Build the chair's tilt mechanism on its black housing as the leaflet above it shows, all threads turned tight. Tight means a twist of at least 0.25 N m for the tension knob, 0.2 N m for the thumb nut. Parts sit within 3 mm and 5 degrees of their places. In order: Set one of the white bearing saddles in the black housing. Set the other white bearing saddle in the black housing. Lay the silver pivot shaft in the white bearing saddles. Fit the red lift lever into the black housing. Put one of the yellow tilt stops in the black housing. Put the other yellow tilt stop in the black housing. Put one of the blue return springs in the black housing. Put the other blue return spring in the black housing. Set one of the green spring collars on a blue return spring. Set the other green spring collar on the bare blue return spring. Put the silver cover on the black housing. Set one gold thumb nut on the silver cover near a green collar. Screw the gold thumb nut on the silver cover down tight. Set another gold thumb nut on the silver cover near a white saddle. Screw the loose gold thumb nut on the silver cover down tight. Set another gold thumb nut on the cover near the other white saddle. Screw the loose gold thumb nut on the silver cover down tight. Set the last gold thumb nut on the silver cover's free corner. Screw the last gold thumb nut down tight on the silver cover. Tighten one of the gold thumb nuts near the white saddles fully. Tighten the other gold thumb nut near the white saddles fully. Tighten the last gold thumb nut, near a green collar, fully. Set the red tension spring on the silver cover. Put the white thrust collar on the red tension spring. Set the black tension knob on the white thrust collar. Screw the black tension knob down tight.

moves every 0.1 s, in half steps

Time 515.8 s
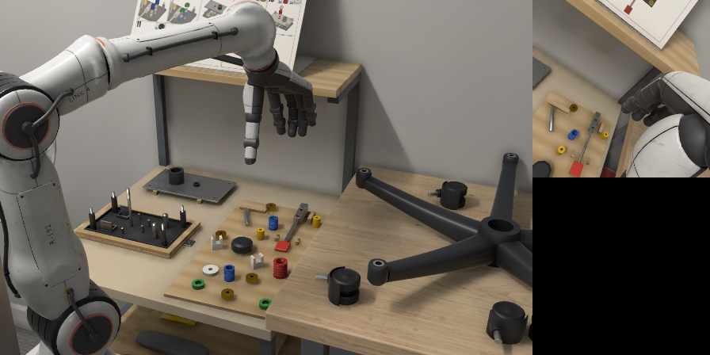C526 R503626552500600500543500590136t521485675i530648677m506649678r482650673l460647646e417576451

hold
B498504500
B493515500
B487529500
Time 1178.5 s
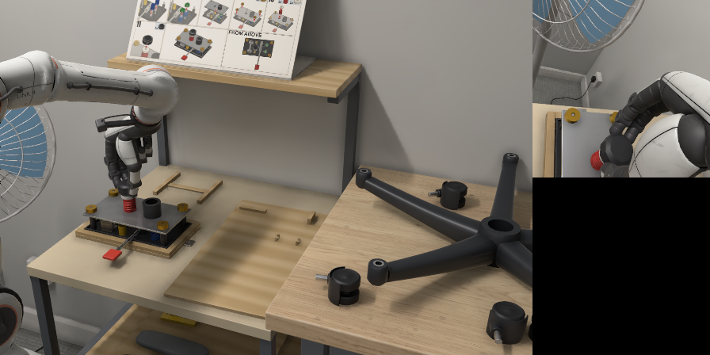C526 R423665580500600500443500582038t523538676i534597678m509597677r486557588l470556579e392576471

R500498500500534500500t500521494r500500496
R500498500500558500500i499490498m499490497r499501496l500501497
R500498500500564500500t501520495i498491498m499491497r499501496l500501497
R500498500500560500500r499501496l500501497
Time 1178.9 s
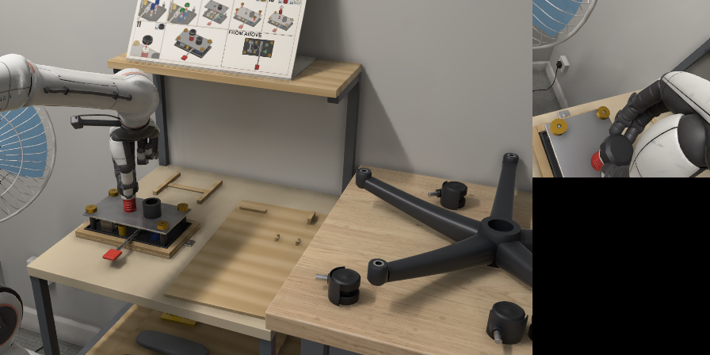C526 R422665580499600499480500598037t522538676i534596678m509597677r486558583l470558575e386575463

R500500500500554497500t501518495i499492498r500501497l500501497
R501500498500548497500m500492498
R501500498501546498500t500517496i499493498m500493498r500502498l500501498
R501500498501544498500
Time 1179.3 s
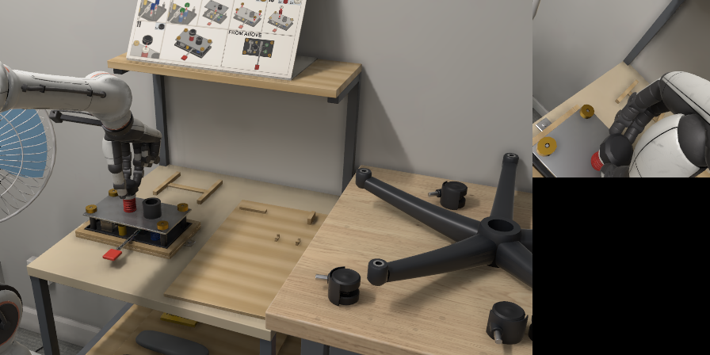C526 R422665580499600500516500599038t522538676i534596677m509597677r486559580l469559572e382575455

R501500498498542499500r499502499
R500500500498542499500
R501500498500542500500
R501500498500546500500
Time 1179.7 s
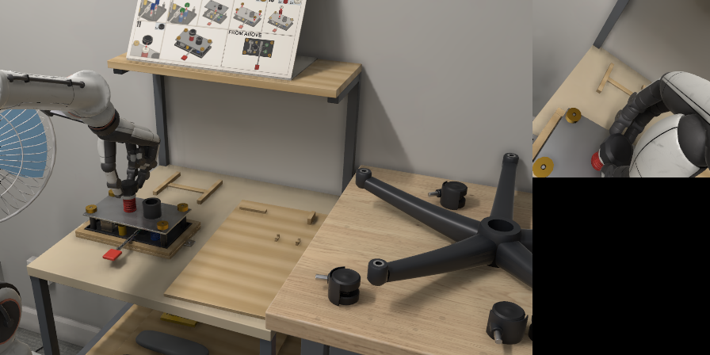C526 R422665580499600501547500588038t522538676i534596677m509597677r485560580l469559572e382575452

R503500500498548499500
R503500500498548499500
R503500500498556499500
R503500500498566499500
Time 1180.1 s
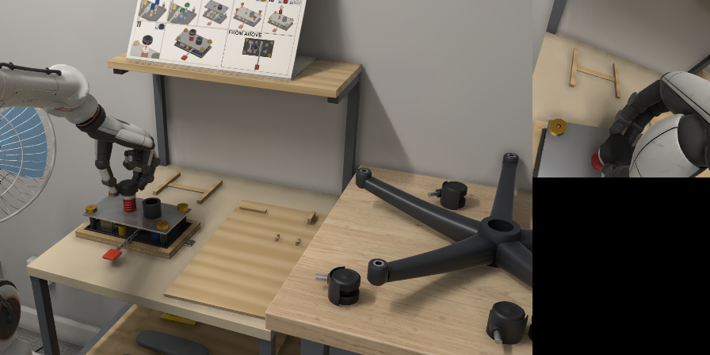C526 R421665580499600501578500563038t522538676i534596677m509597677r485560580l469559572e383575455

R503500500498574499500t501518496r500501499
R503500500498574499500
R503500500497574500500
R503500500497574500500t502516496i499494499
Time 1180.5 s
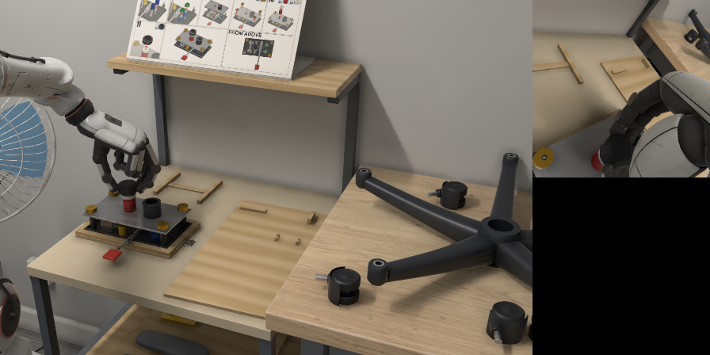C526 R421665581500600502599500512038t522538676i534596677m509597677r486561579l469559572e385575468

R503500500497574500500t501507498i499497499m500497499
R501500498497572500500t500500499i500501500m500501500
R500500500497552500500t500499500
Rt500499500i500502500m500502500
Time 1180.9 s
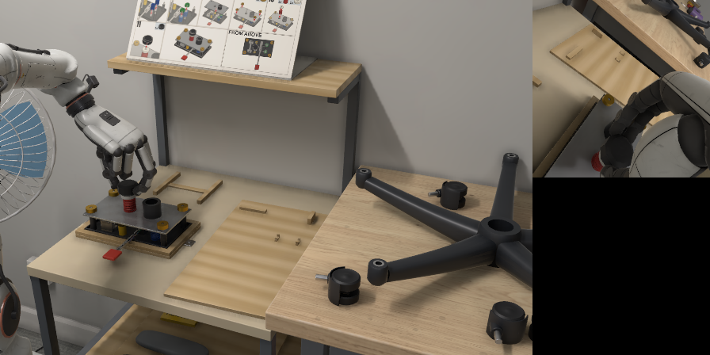C526 R422665581501600501595499469041t522536676i534597677m509599677r486561579l469559572e385578484

R500500497499504502500t500498500i500503500m500502500
Rm500502500
Rt500497500i500501500m500501500r500499502l500499502
R501498496499472502500l501496504
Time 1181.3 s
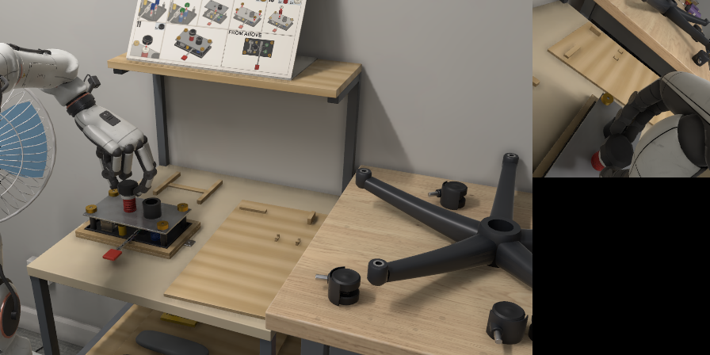C526 R422665581501600501596499471046t522533676i534600677m509601677r486560580l469558573e385579485

R501498496499432502500i500501500r500497509l500499506
R502496494502410501500i500501501r500498506l501499504
R502498494502406501500l501499508
R500498494503408500500r500500503
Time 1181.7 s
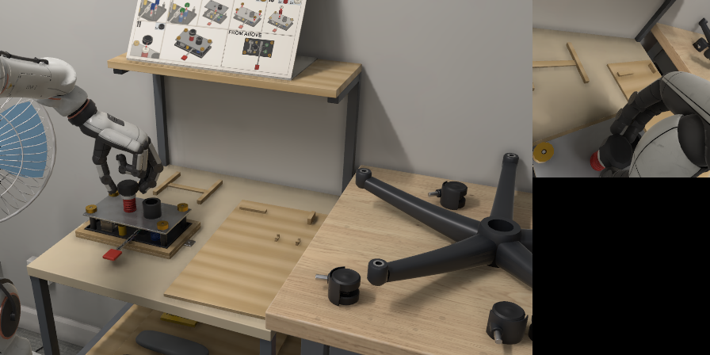C526 R422665581500600499593501535047t522532676i534601678m509601677r486558587l469556581e385575467

R500498494503416500500m500500501
R501496496504426501500r500500503l501500502
R501496498504438501500r500500503
R501496498503450500500r500500503
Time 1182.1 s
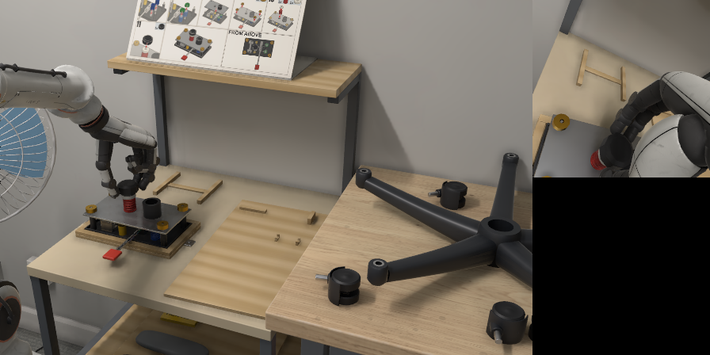C526 R422665580500600499564501577047t522532676i534601678m509601678r486558592l470555584e383575454

R500498497502456501500
R503498497503454503500r500499502
R503496497504454501500
R501496498503456500500
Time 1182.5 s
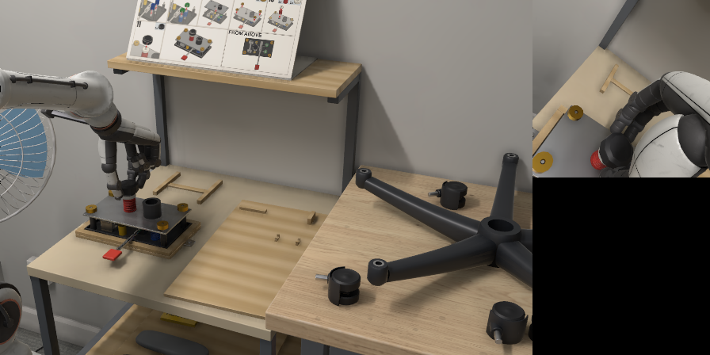C526 R422665580501600499534500594047t522532676i534601678m509601678r486557594l470555585e382575453

R501498498502458501500
R501498498502458501500
R501498498502456501500
R501498498502454501500
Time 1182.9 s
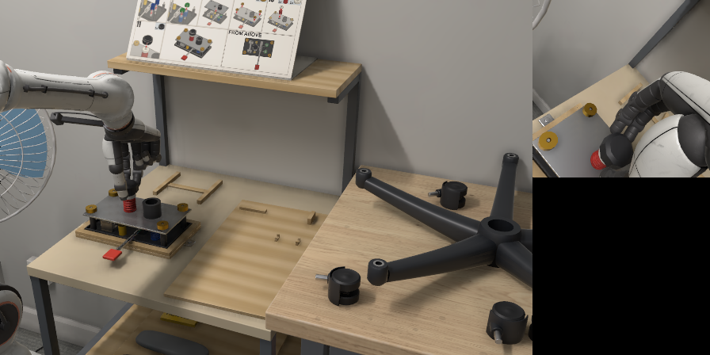C526 R422665580501600499502501600047t522532676i534601678m509601678r486557594l470555585e382575456

R500498500500452503500
R502496501500450503500t500501501i500497500m500497500
R501498498500442503500t500504501i500494500m500499500
R501498498502434501500
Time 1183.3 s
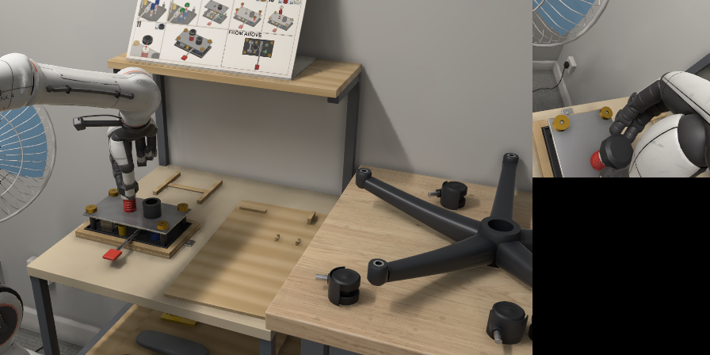C526 R422665580502600500461501592043t522534677i534598679m509600679r486557594l470555585e387575464

R501498498502440501500t500502499i500498499m500498499
R501498498500468503500t500506498i499497498m500495498r500501498l500500498
Rt500511497i499495498m500493498r500500496l501500496
R501498498499500502500t500517496i499491498m499491497r500500496
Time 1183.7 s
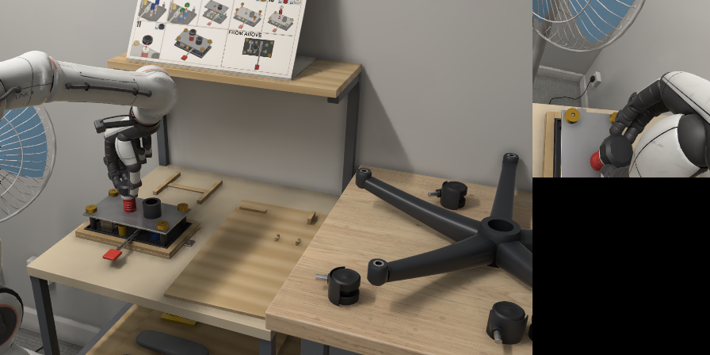C526 R422665580501600501442500582039t522537676i534597677m509597677r486557591l470555582e391576470

Rt501522495i499489498m499489497r500500496l501501496
R500498497500508500500i499489498r500500496l501501496
R500498497500536500500t500522495i498488498m500489497r500500496
R500498500500560500500t501520495i498489498r500501496l500501497
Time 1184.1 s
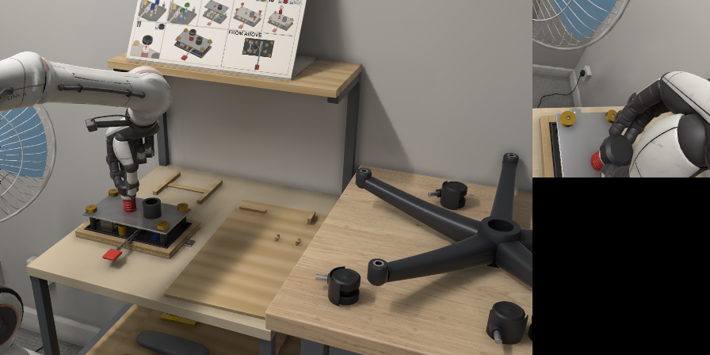C526 R422665580500600500458500591038t521537676i534596678m509597678r486557586l471556577e389575468

R501500498500564500500t501517496i499491498m500490497r500501496l500501497
R500500497498560499500t501515496i499493498m500492497r499501496l500501497
R500500497498554499500t500511497i499495498m500494498r499501497l500501497
R500500497500548497500t500509498i499495499m500494499r499501497
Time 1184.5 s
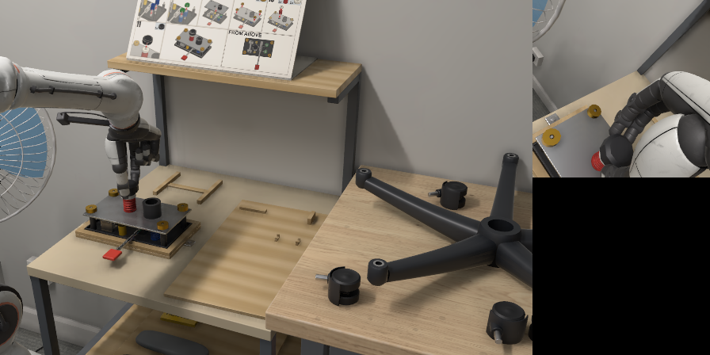C526 R422665580499600499501501600038t521537676i534596678m509597677r486558581l470558573e383575458

R501500496500544497500m500495499r500502498l500501499
R503502497498542499500t501513497i499493499m499493498l500501499
R503502497498544499500r500502499
R503502497498544499500t501512497r499502499
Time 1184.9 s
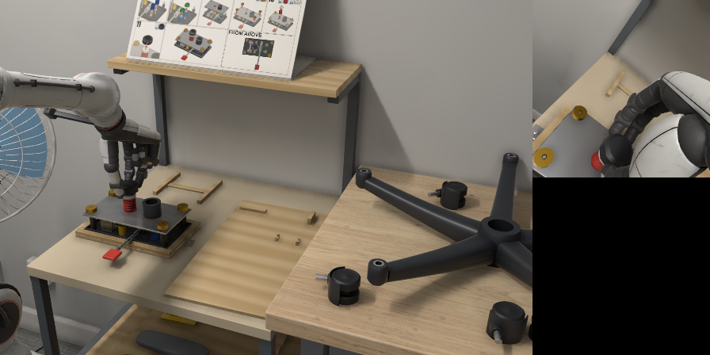C526 R422665580500600500533500594038t522537676i534596678m509597678r486560580l469559572e382575453

R501502496498542499500
R501502496498546499500
R503502497498548499500
R503502497497550500500
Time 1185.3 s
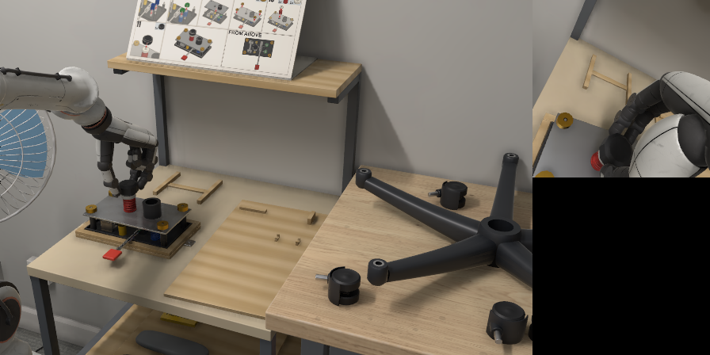C526 R422665580499600501563500577038t523537676i534596678m509597677r485561579l469559572e382575452

R503502497497558500500
R501502498497568500500
R501500498497572500500t498512497i499494498
R503500497496574499500
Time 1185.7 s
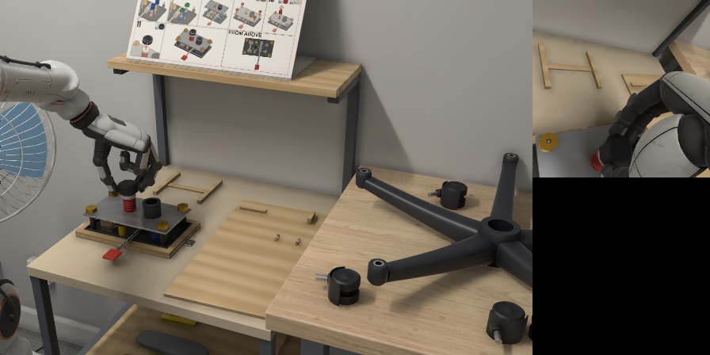C526 R422665581499600501593500537038t523536676i534595678m509596677r485561579l469559572e384575461

R501500498496576499500
R500500497497574500500t499511498i499495499m500495499
R500500497499574502500t500504500i500499500m500498500
R500500497497570500500t501500500i500501500m500501500
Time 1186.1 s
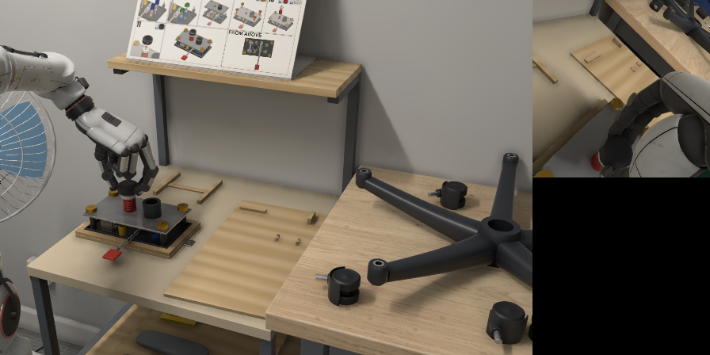C526 R422665581500600502598500481040t522535677i535595678m509596678r485561579l469559572e385577477

R500500497496544502500t501499500i500502500
R500500497497516503500t501499500i500502500m500502500
R500500497499502502500t501498500i500502500m500502500
Ri500502500
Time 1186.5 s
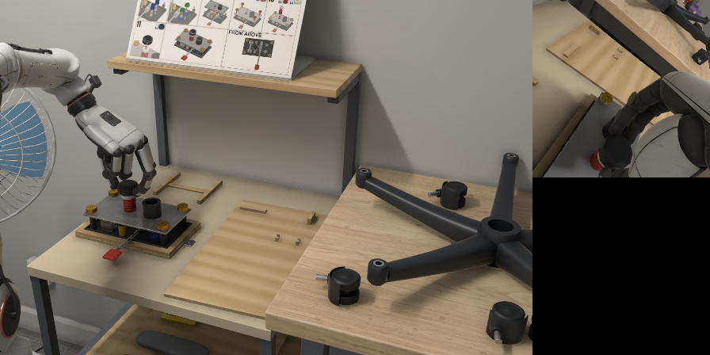C526 R422665581500600501595500468044t523533677i535598678m509599678r485561579l469559572e385579485

R500500497500494500500t500499500i500502500m500502500r500499501l500499501
R503498497500462500500t499499500i499502500r500498506l501498505
R503498497500426500500r500498505l501498504
R501498496502408501500m500501500r501498509l501498507
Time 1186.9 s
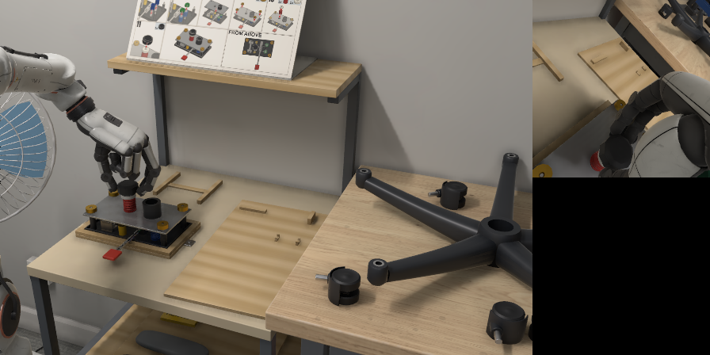C526 R422665581500600499600500505047t522532677i534600678m509600678r486558585l469557577e385577476

R500498494502406501500i500501500r500499507l500499505
R501496496503412500500r500499506l500500504
R500496497503416500500l501500502
R500496497504428501500r500500503l501500502
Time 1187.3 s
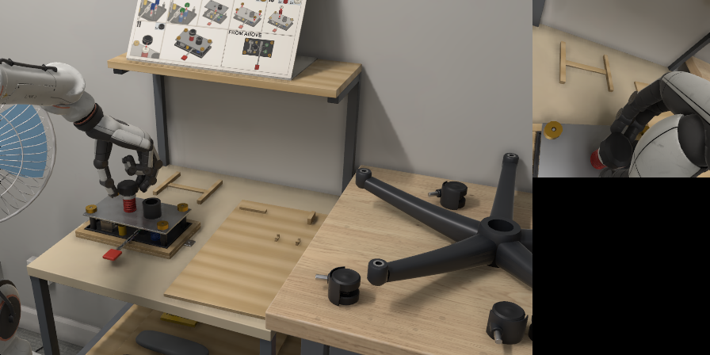C526 R422665580500600498577501564048t522532677i534601678m509601678r486557592l469556582e384575458

R500496497504440501500l501500502
R503496497504452501500l500500502
R503498497503454500500l500499502
R501498498503454500500
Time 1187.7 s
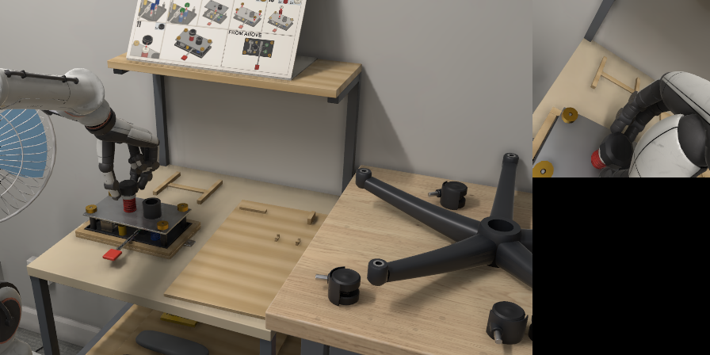C526 R422665580501600499547501588048t522532677i534601678m509601678r486557594l469555585e382575453

R501496498502456501500
R503496500503458503500l501500500
R503498500503458503500
R501498498502458501500
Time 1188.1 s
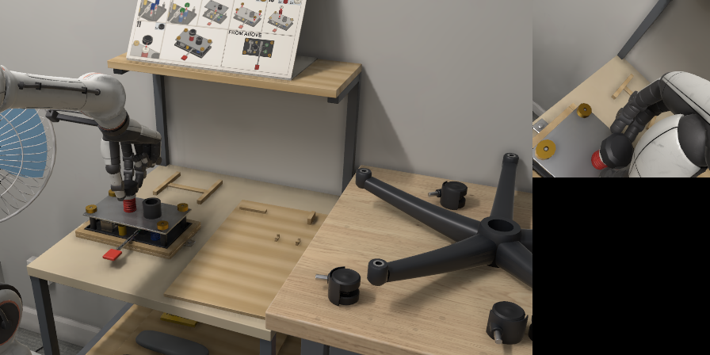C526 R422665580500600499516501599048t522532677i534601678m509601678r486557594l470555585e382575454

R501496498502456501500
R503496500502452501500
R503498500503452503500
R502498501503450503500t499503500i500497500m500497500
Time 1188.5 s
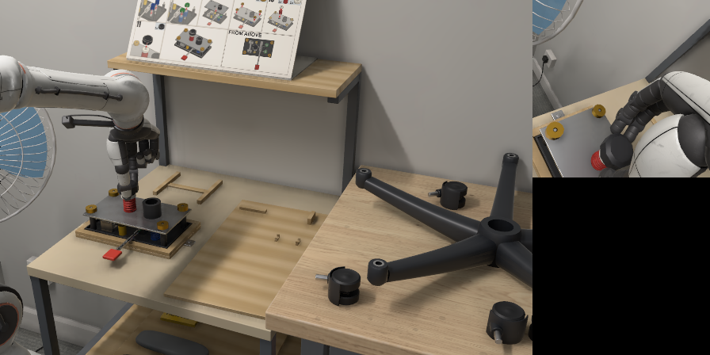C526 R422665580501600500481500598048t522532677i534601678m509601678r486557594l470555585e384575460

R501498498502442501500t499505500i500496500m500495500
R501498498500434500500i500496500m500495500
R503500500500444503500t500499500i500501500m500499500
R503500500500470503500t500505499i499499500m500498499r500500498l500500499
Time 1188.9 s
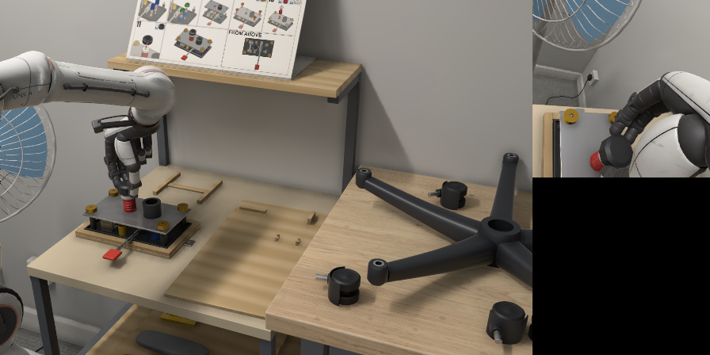C526 R422665580501600501442500582042t522535677i534598678m509598678r486557594l470555585e391576470

Rt501515497i499494499m500494498r500500496l500500496
Rt501523494i499489498m500490497r500500496l501501496
R498498499t501522494r500500496l501501496
R498498499499514502500i499490498m500490497r500500496l501501496
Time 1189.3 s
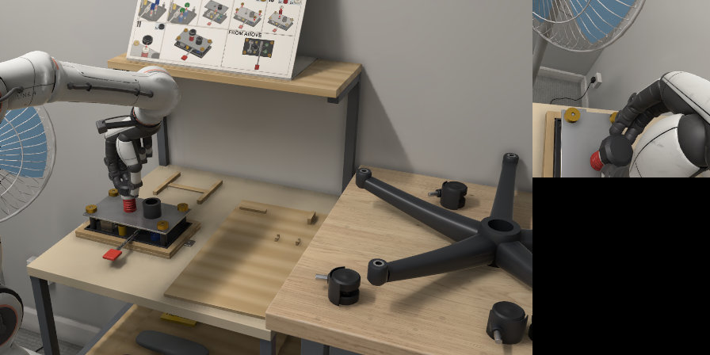C526 R423665580500600501443500582038t522537676i534596678m509596678r486557589l470556580e392576471

R498498499499542502500t501519495i499491498r500500496
R498498499498562499500t501516496i499493498m500492497r500501496l500501497
R498498499500564497500m500492498r500501496l500501497
R498498499501558498500t502515497i499494499m500493498r500501496l500501497
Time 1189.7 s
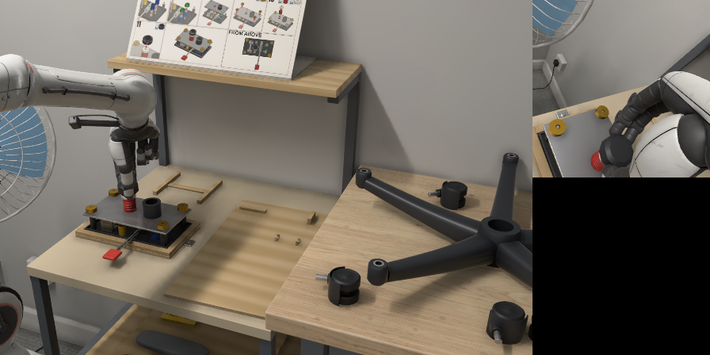C526 R422665580500600500482500598038t521537676i534596677m509596678r486558584l470558575e386575462

R498498499501554498500r499501496l500501497
R500500497500548497500
R500500497498544499500t502514497i499495499m499494498r499502498l500501498
R500500497498544499500t502513497
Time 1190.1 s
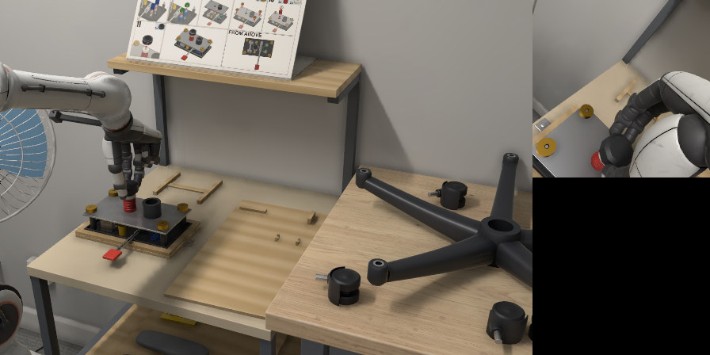C526 R422665580499600500518500598038t521537676i534596678m509597678r486559580l469559572e382575455

R500500497500544497500t502512498i499495499r500502499
R498500499500542497500i499495499m500494499r500502499
R498500499498542499500
R501502498498544499500t501511498m500495499
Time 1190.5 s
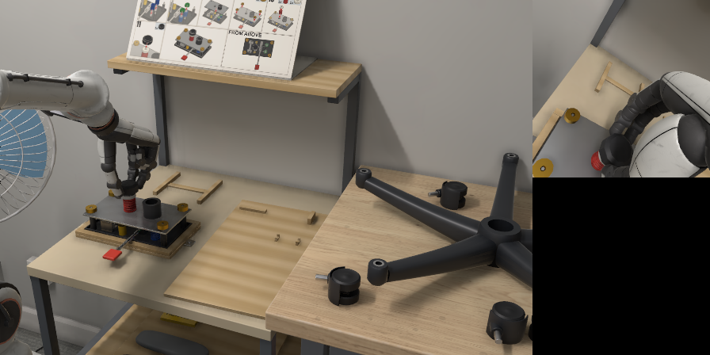C526 R422665580499600500549500587039t521537677i534597678m509597678r486561579l469559572e382575452

R501502498498546499500t501510498i499496499
R501502498498548499500t501509498m500496499
R501502498498556499500t501508498i500497499
R501500498497566500500
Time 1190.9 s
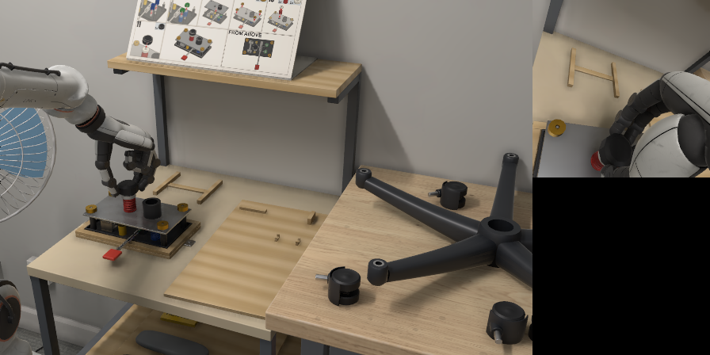C526 R422665580499600501579500561039t522536677i534597678m509597678r486561579l469559572e383575455

R500500500497572500500t501509498
R500500500497572500500t501512497i499495499m500495498
R500500500497574500500t501513497m500494498
R500500500497574500500t501511498m500495499
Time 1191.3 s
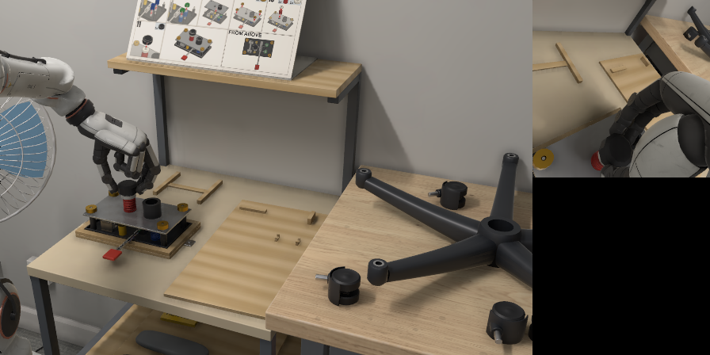C526 R421665581500600502599500510039t521536676i534597678m509597678r486561579l469559572e385575468

R500500500497574500500t500505499i500498500m500498500
R500500500497572500500t500499500i500501500m500501500
R498500499496548502500i500502500m500501500
R498500499496520502500t501498500i500502500m500502500
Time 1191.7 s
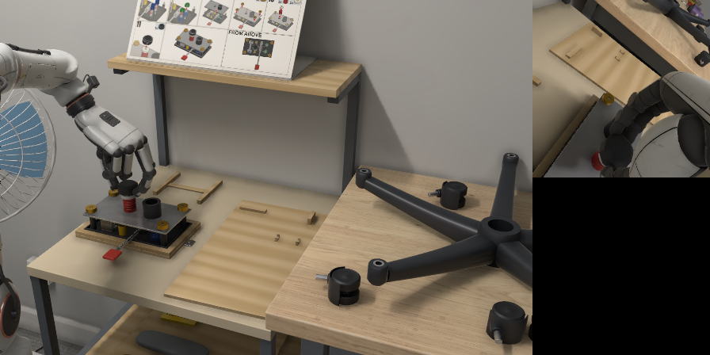C526 R422665581500600501595500468042t521535677i534598678m509599678r486561579l469559572e385578484

R500500497t501497500i500503500m500502500
Rm500502500
Rt500498500i500502500
Ri499500500r500498505l501498505
Rl500498504
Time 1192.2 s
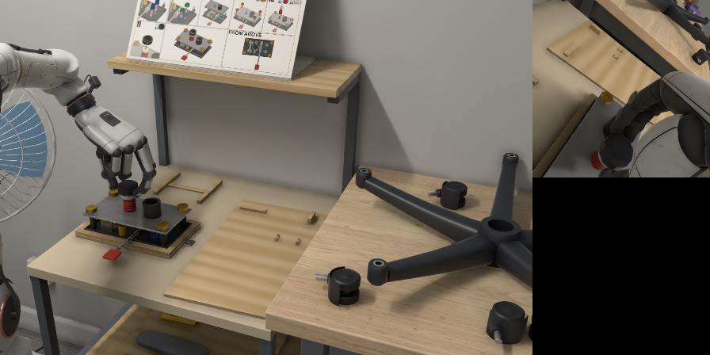C526 R421665581500600500595500468047t522532677i534601678m509601678r486560581l469559573e385579485

R503500497r500497509l501498508
Rr500499506l501499505
Rr500500505l501500503
Ri501501500r500500503l500500502
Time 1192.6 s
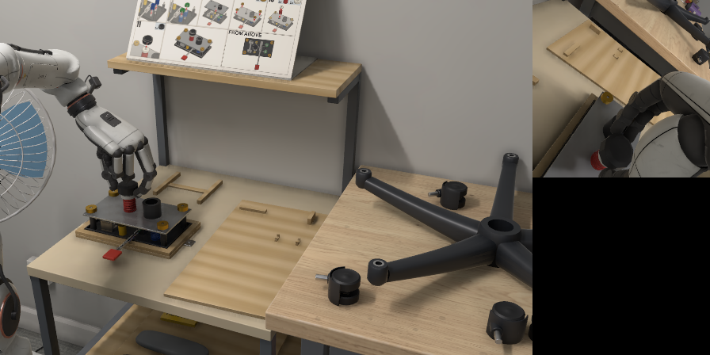C526 R422665581500600500595500468047t522532677i533600678m509601678r486558589l469556580e385579485

Rr500500503l500500502
R501498498500484500500l500500502
R503498497500448500500r500499502l501500502
R501498496502418501500
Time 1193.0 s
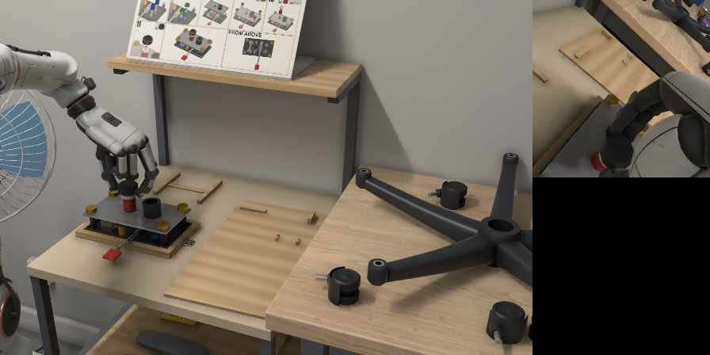C526 R422666581500600500599500485048t522532677i534601678m509601678r486558593l469556583e385577480

R500498494503406500500l501499501
R501498496503406500500l500499501
R501496496503416500500
R501496496504422501500
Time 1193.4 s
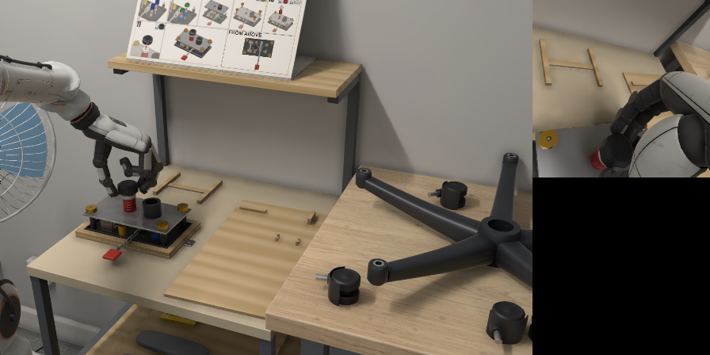C526 R422666580500600499586501551048t522532677i534601678m509601678r486557594l470555584e384575460

R501496496504434501500
R503496497504448501500
R501496498502454501500
R503498500502454501500
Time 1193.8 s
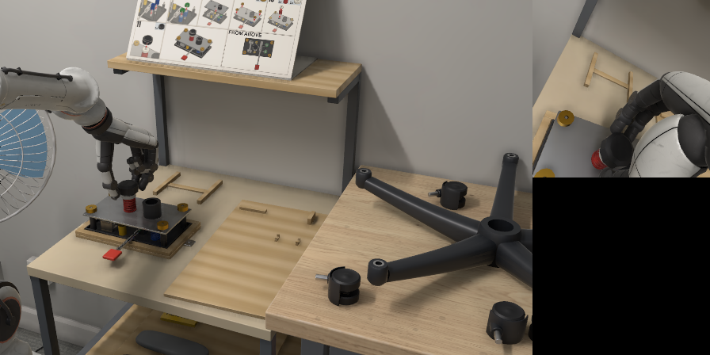C526 R422665580500600499556501583048t522532677i534601678m509601678r486557594l469555584e382575453

R503498500503456500500
R503498497504456501500
R503496497503458503500
R501496498502460501500
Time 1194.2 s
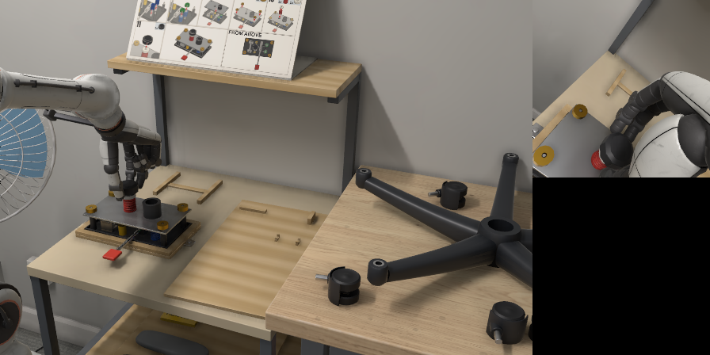C526 R422665580500600500525500597048t522532677i534601678m509601678r486557594l469555584e382575454

R501498498502458501500
R503498500502454501500
R503498500502452501500
R500498500500452503500
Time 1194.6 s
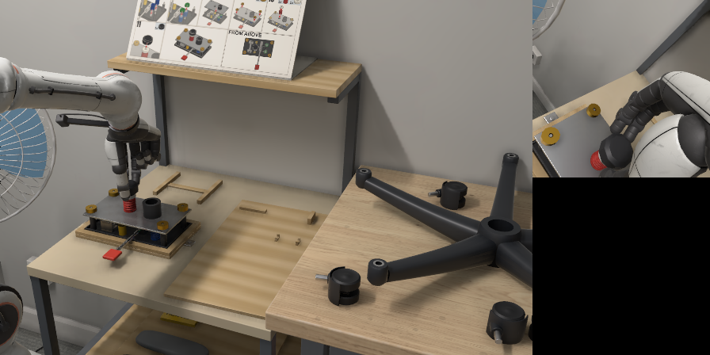C526 R422665580501600500492500600048t522532677i534601678m509601678r486557594l469555584e383575458

R500498500500448503500t500505500i500495500m500494500
R501498498500440503500
R501498498500434503500i500495500m500499499
R501500498500452503500t499499500i499500500
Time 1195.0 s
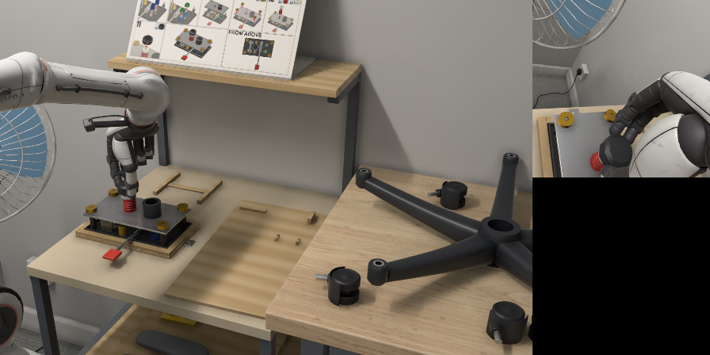C526 R422665580501600500449500586041t522535677i534597678m509598678r486557594l469555584e390576469

R503500497499480502500t500508498i499497499m500494498r500500499l501500499
Rt500521495i499491498m499488497r500500496l501501497
Rt502531491i498485496m499483495l501501496
Rt502531490i498485496r500500496l501501496
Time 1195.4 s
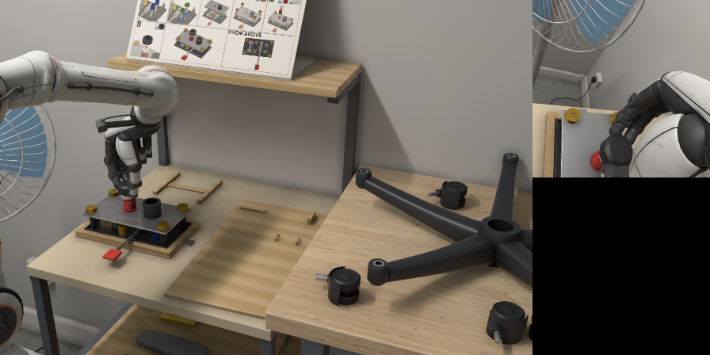C526 R422665580500600500442500581037t522538676i534596678m509596678r486557590l470556581e392576471

R501498498500512500500t501526492i498487497m500485495r500500496l501501496
R500498500500526500500t500521495i499490498m500488497r500500496
R500498500500534500500r500501496l500501497
R501500498500538500500t501524493i499489497m499487495r500501496l500501497
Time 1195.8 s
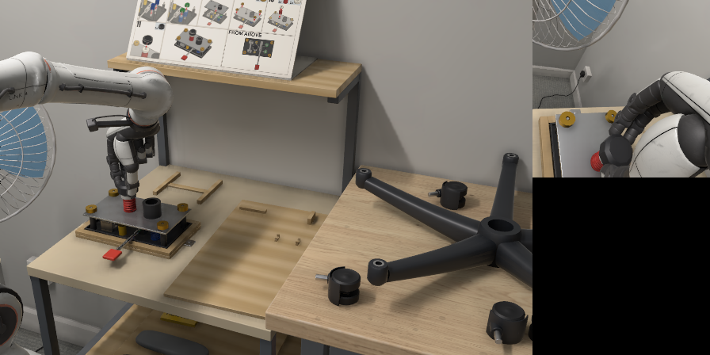C526 R422665580499600500456500590037t522537676i534595678m509596678r486557585l470557577e389575467

R501500498500538500500t501528492i498488497m499485495r500501496l500501497
R501500498500536500500t502531490i498486496m499484494r499501496l500501497
R501500498500536497500
R501500498500536497500r499502498l500501498
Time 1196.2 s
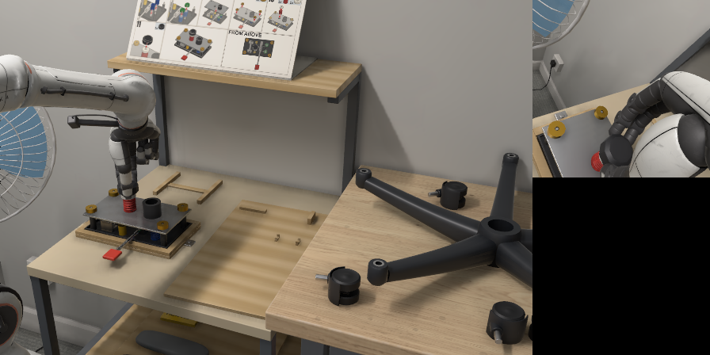C526 R422665580499600500483500598036t522538676i534595678m508596678r486558581l469559573e385575461

R501500498498536499500
R501500498500536500500
R501502498500538500500r500502499
R501502498498538499500
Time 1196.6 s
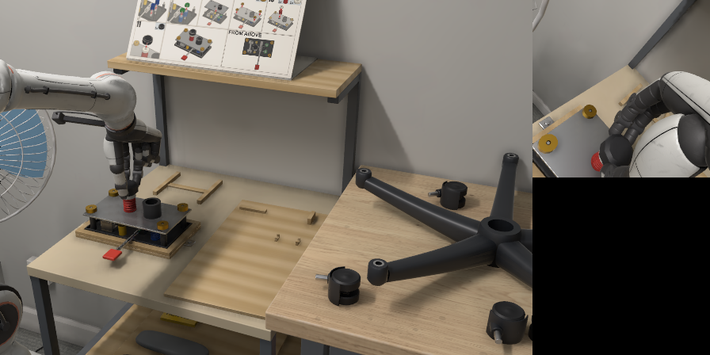C526 R422665580499600500511500599036t522538676i534595678m508595678r486560580l469560572e382575456

R501502498498536499500
R503502497498536499500
R503502497498536499500
R503502497498536499500
